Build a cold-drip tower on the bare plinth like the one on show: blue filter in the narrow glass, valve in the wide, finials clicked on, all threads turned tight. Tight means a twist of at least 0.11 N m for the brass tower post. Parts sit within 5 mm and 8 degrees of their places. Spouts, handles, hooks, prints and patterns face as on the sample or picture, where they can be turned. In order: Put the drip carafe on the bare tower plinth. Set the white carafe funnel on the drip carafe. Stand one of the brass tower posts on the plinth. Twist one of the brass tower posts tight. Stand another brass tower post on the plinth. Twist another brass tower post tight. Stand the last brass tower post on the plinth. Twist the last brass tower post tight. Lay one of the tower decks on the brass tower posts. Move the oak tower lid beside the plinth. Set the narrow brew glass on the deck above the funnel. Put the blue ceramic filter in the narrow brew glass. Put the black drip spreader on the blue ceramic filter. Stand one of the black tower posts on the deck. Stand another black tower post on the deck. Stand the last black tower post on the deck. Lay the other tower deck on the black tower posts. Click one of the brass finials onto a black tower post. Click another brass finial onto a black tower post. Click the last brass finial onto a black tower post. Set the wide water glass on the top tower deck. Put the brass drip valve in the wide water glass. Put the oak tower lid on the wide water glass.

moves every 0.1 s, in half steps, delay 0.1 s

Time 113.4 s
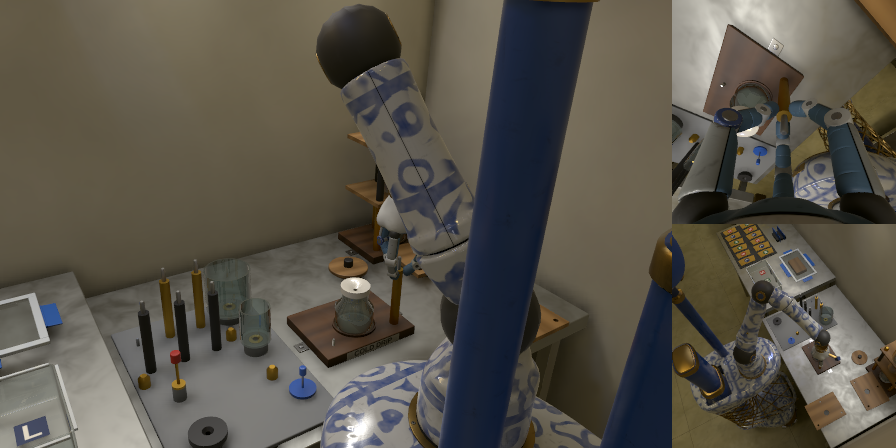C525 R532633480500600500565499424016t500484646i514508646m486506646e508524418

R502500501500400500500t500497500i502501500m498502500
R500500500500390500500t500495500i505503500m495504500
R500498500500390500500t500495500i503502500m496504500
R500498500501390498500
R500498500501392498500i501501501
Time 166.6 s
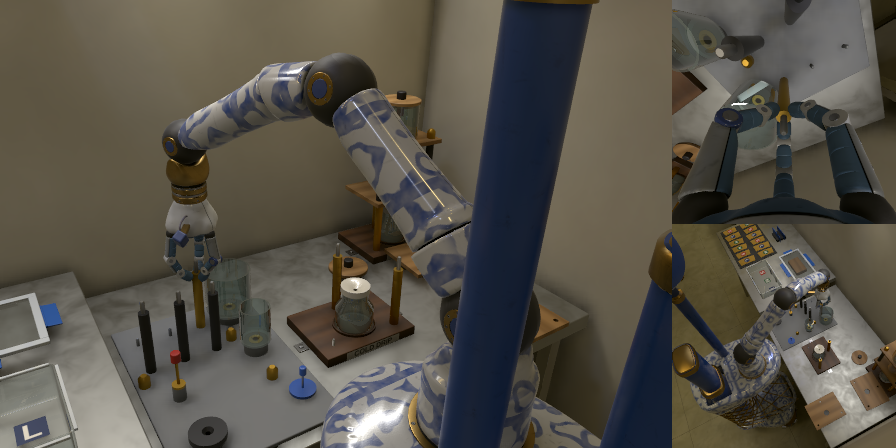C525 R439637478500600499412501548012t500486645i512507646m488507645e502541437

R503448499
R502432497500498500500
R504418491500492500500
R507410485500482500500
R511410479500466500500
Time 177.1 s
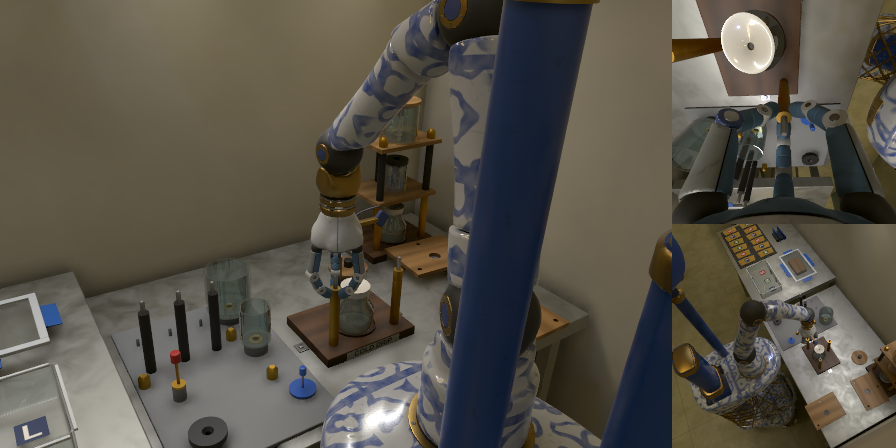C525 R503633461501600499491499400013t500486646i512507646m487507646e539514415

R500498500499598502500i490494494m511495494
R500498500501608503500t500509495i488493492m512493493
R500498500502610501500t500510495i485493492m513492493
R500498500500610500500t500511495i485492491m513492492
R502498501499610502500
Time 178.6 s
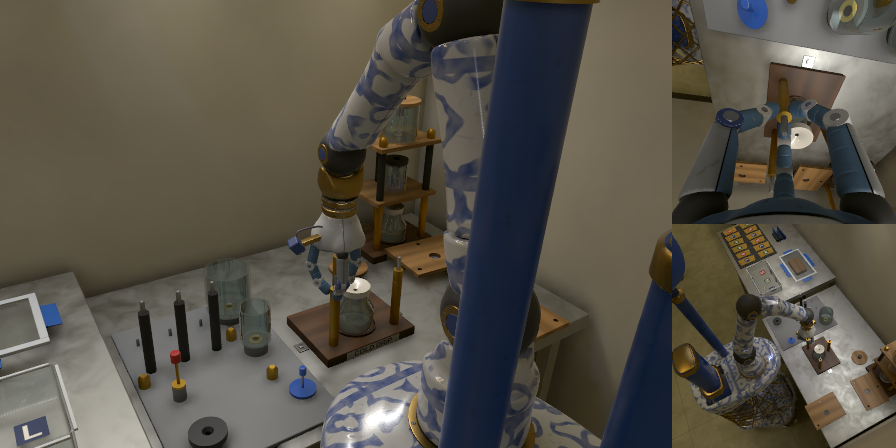C525 R503633461499600500501500600013t500486646i513507646m488507646e533513410

R500498500500610500500
R500498500500610500500
R500498500499610502500
R500498500499610502500
R500498500500610500500
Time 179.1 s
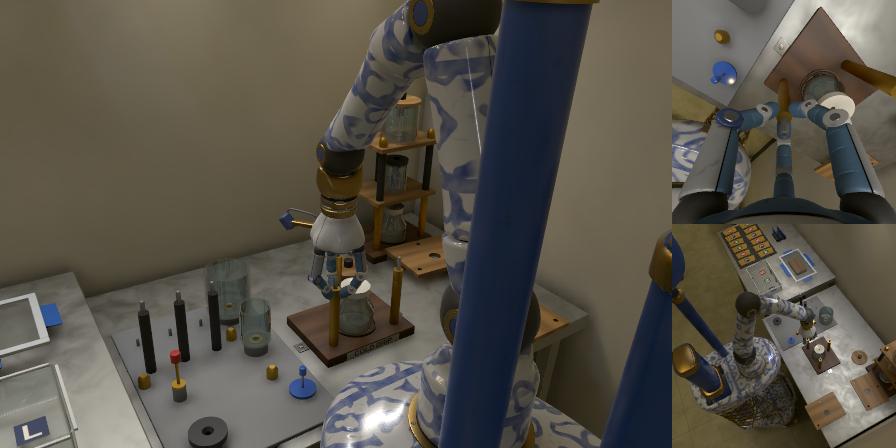C525 R503633461500600500587500550013t500486646i512507646m488507646e530513409

R500498500500608500500
R500498500500608500500
R500498500500606500500
R500498500500586500500
R500498500500564500500
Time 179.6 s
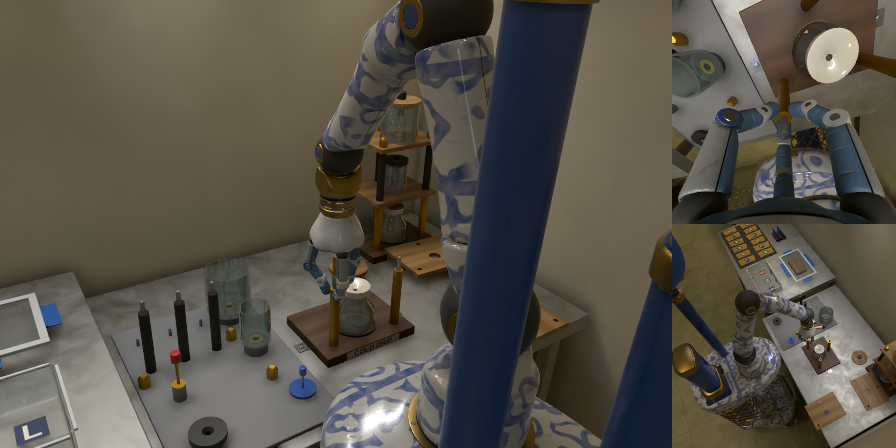C525 R503633461501600500591499458013t500486646i512507646m488507646e528513408

R500498500498534499500
Rt500509495i487495493m511493493
R500498500500502500500t500507496i490496495m509495495
hold
Rm509494495
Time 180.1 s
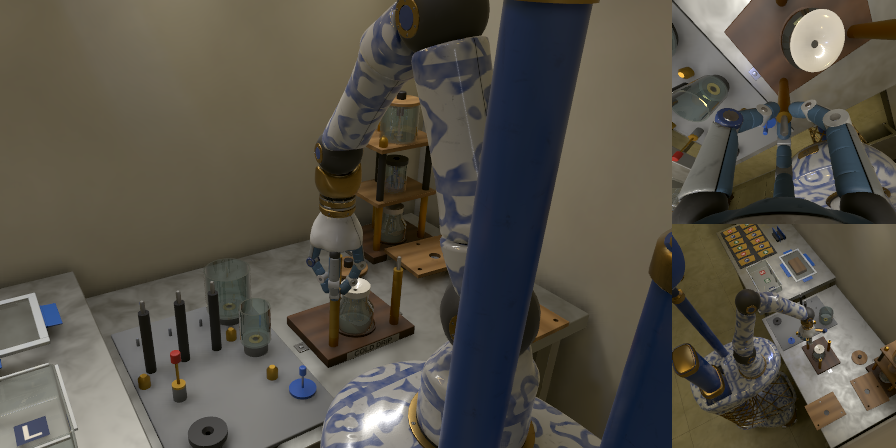C525 R503633461501600499583499444013t500486646i512508646m487507646e527514408

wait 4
R500496500
hold
hold
Rt500505497i492497496m507496496
R500498500500496500500t500502499i497499499m502498499
R500498500500478500500t500499500i501500500m499500500
R500496500500454500500t500499500i501501500m499501500
R500498500500424500500t500498500i502501500m499501500
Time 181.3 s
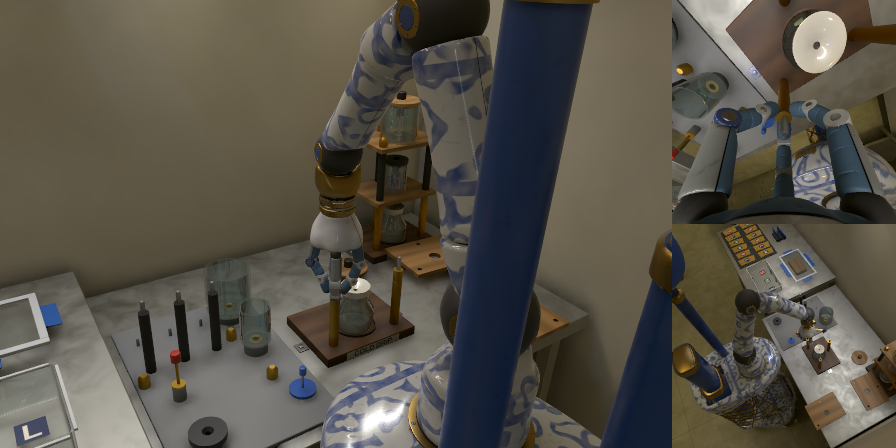C525 R503633461501600499589499454016t500484646i514509646m486508646e528513408

R501500498500400500500t500498500i502501500m498502500
R500500500501392498500t500496500i504502500m497502500
R500498500501392498500t500496500m497502500
R500498500500392500500t500496500i503501500m497502500
R503500499500390500500i502501500
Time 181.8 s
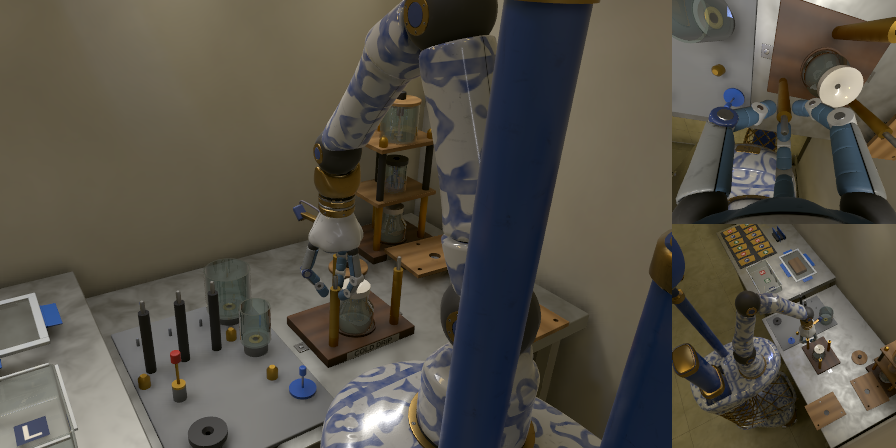C525 R503633461501600500589499545024t500480646i517511646m483510646e530513409

R500500500499388497500
R500500500499390497500i501500500
R500500500500390500500m499500500
R500498500500392500500
R500498500501392498500
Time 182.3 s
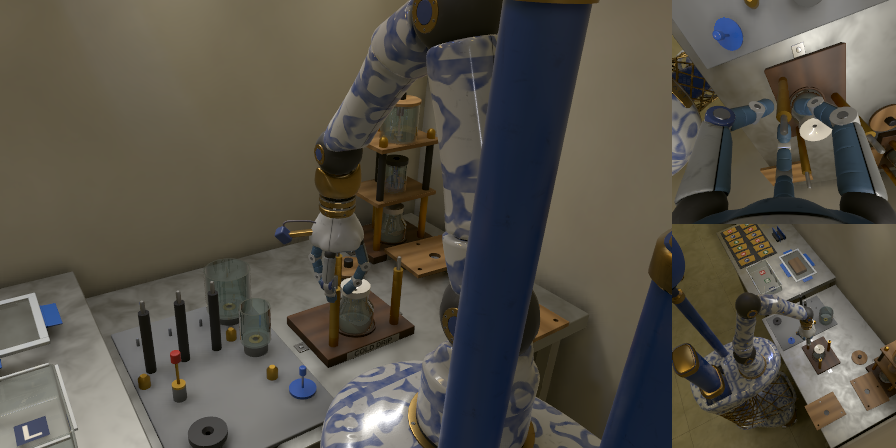C525 R503633461500600501506499600028t500478646i519511646m481511646e533513410

R500500500499390497500
R502500501499390497500
R502500501500390500500
R500500500500392500500
R500500500499392497500
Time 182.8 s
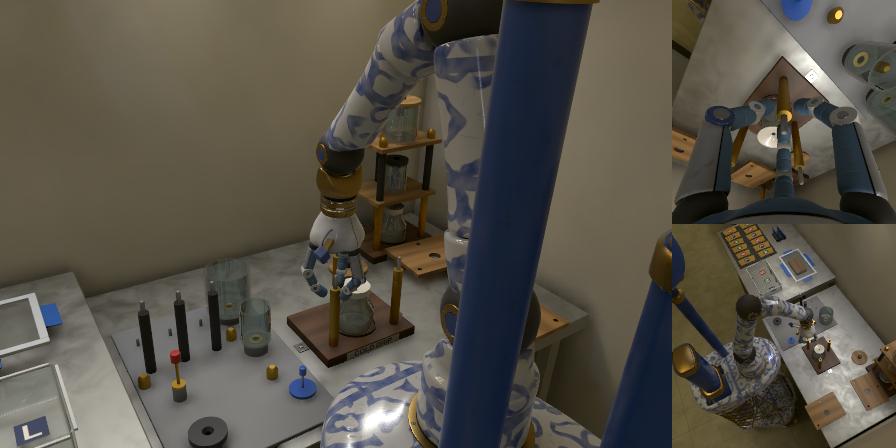C525 R503633461499600501417499556028t500478646i519511646m481511646e535513411

R500500500499390497500
R500500500499390497500
R500498500501390498500
R500498500500390500500t500501500i498499500m502499500
R500500500498390499500t500507500i493496500m507497500
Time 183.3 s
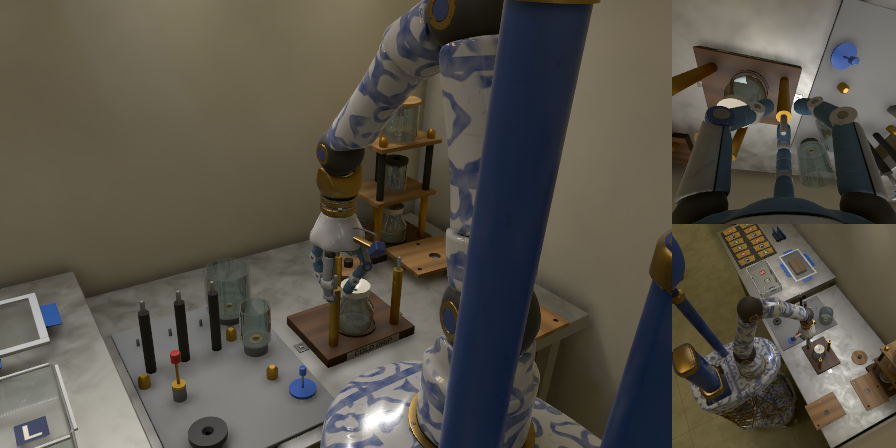C525 R503633461500600500409500458028t500478646i519511646m481511646e537513412

R502500501499390497500t500501501i499499500m501500500
R500500500499390497500t500504498i494496497m506496497
R500500500501394498500t500502500i497499500m502498500
R500500500500414500500t500504501i497499501m503498501
R500500500500442500500t500502501i503501501m499501501
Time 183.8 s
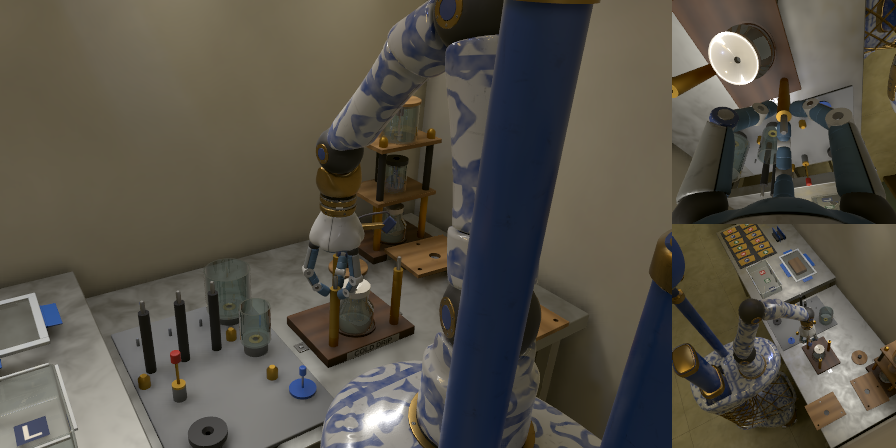C525 R503633461500600500488500401017t500483645i514508646m486508646e539513414

R500500500500490500500t500504500i503501500m498502500
R500500500500536500500t500503498i494496497m506497497
R500500500499576502500t500507496i487493494m512494494
R500500500499600502500t500511494i483490491m516491492
R500498500499608502500
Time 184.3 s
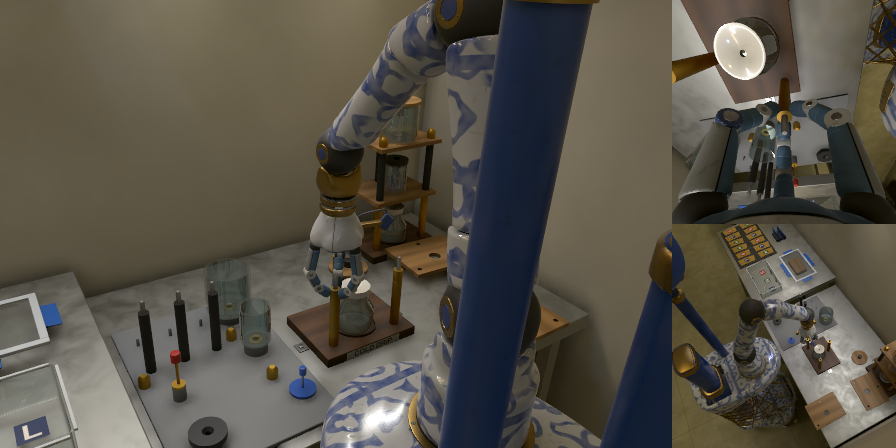C525 R503633461500600499465499406013t500486646i513507646m487507645e538513414

R500498500499608502500
R500498500500610500500
R500498500500610500500
R500498500499610502500m513492492
R500498500499610502500
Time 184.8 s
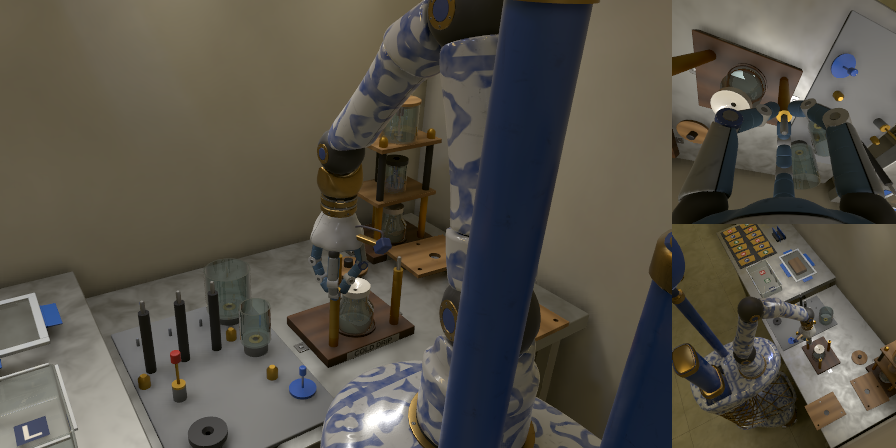C525 R503633461499600500402499482013t500486646i513506646m488507645e536513412

R500498500499610502500
R500498500499610502500
R500498500499608502500
R500498500500610500500
R500498500500610500500
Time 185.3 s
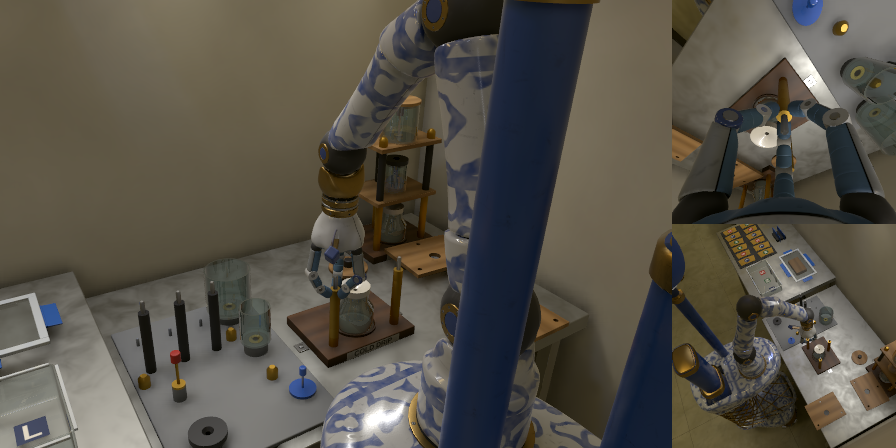C525 R503633461499600500435499576013t500486646i513506646m488507645e534513411

R500498500499608502500i484493491m512491492
R500498500499610502500
R498498499499610502500
R498498499500610500500
R500498500500608500500
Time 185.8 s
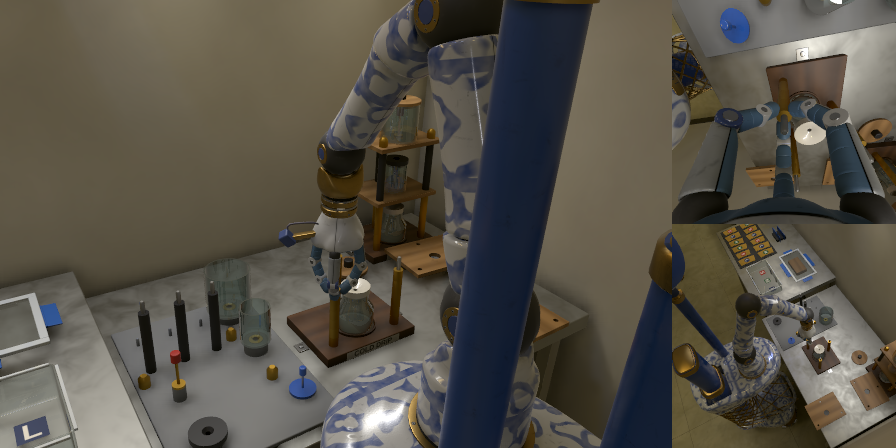C525 R503633461499600500531500595013t500486646i513507646m487506645e532513410

R500500500499610502500
R500500500499610502500
R500498500500612500500
R500498500500610500500
R500500500500610500500
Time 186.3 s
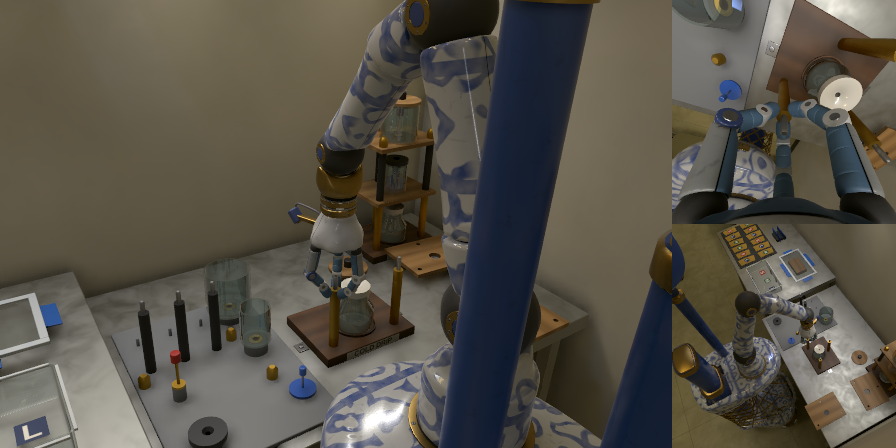C525 R503633461500600500598500521013t500486646i513507646m487506645e529513408

R500500500499606502500
R500498500499586502500
R500498500498562499500
R500500500498534499500
hold
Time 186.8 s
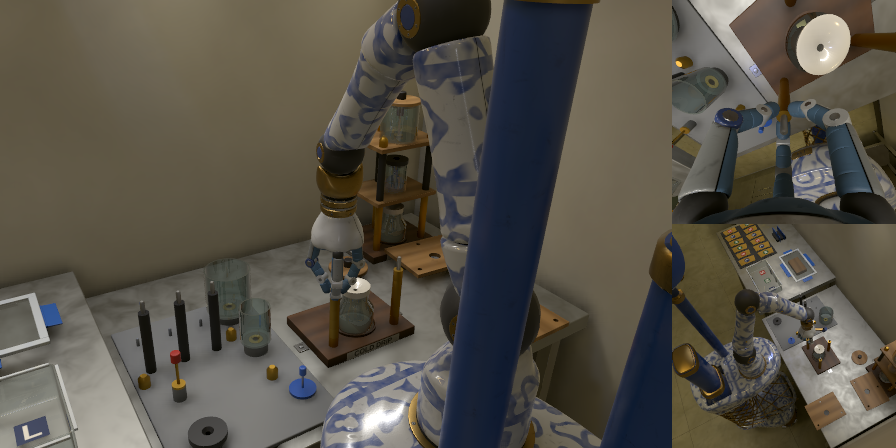C525 R503633461500600499584499446013t500486646i513507646m487506645e527514408

hold
hold
Ri485491491m513491492
hold
hold
R500500500
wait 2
Rt500505497i492496496m507495496
R500500500500498500500t500501500i499500500m501500500
R500500500500478500500t500499500i501500500m499500500
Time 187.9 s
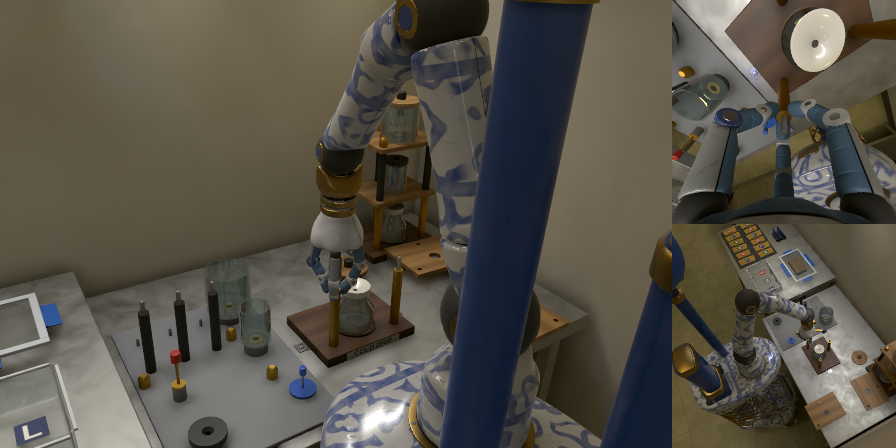C525 R503633461500600499583499445014t500485646i513507646m487506645e527514408

R500500500501452498500t500499500i501501500m499501500
R500500500501424498500t500498500i502501500m498501500
R500500500500402500500t500497500i502501500m498502500
R500500500500392500500t500496500i504502500m497502500
R500500500500392500500m497502500
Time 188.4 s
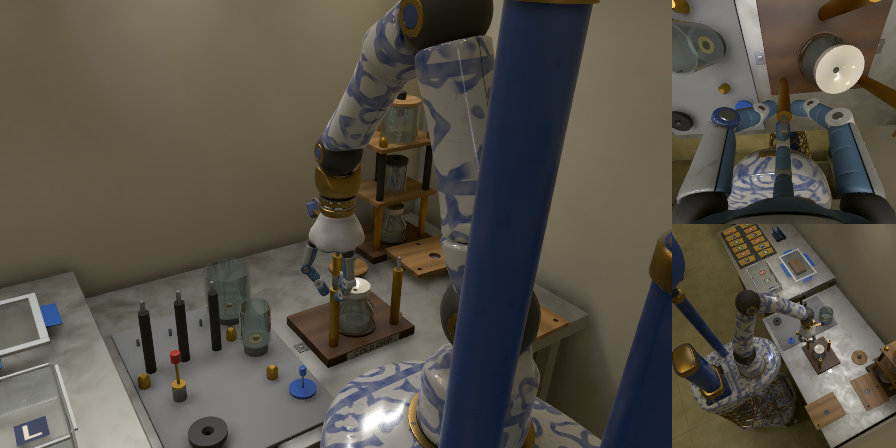C525 R503633461501600500599499516021t500481646i516509646m484508646e529513409

R500500500501390498500t500497500i503502500m497502500
R500500500501392498500m498502500
R500498500498390499500m499502501
R502498501498390499500t500499500
R502500501501390498500
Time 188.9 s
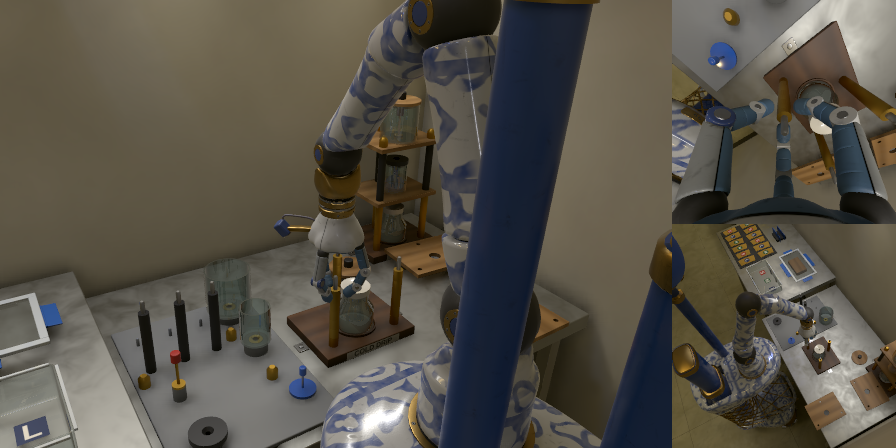C525 R503633461501600500536499593027t500478646i519510646m481511646e531513410

R500500500501390498500
R500500500498390499500
R500500500498390499500
R500500500500390500500
R500498500501392498500
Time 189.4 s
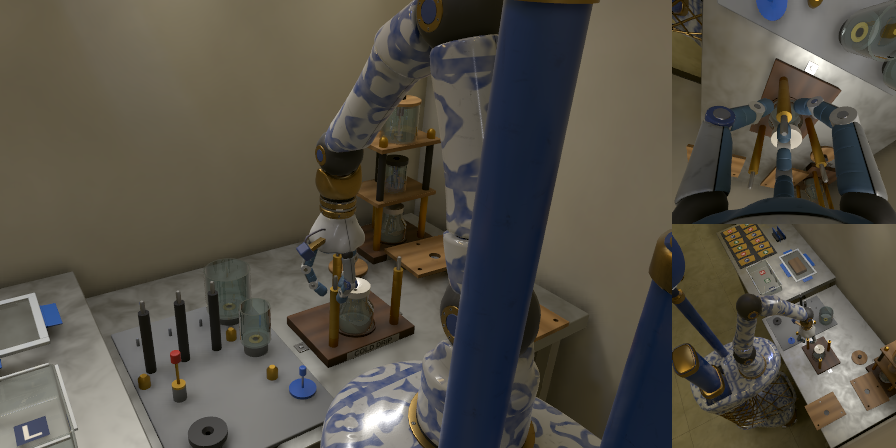C525 R503633461500600501439499579028t500478646i519511646m481511647e533513411

R500498500499390497500
R500500500499388497500
R500500500498390499500
R500500500498392499500
R499500502500390500500
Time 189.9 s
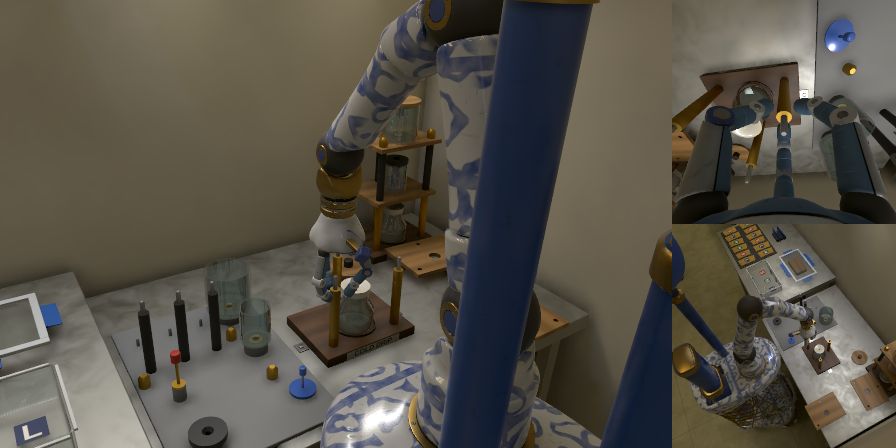C525 R503633461500600500401500488028t500478646i519511646m481511647e536513412

R500500500501390498500t500502500i498499500m502499500
R500500500499390497500t500507500i493497500m504498500
R500500500498390499500t500509500i492496500m504498500
R502500501498390499500t500504500i496498500m504497500
R501500498501394498500t500504500i501500500m504497500
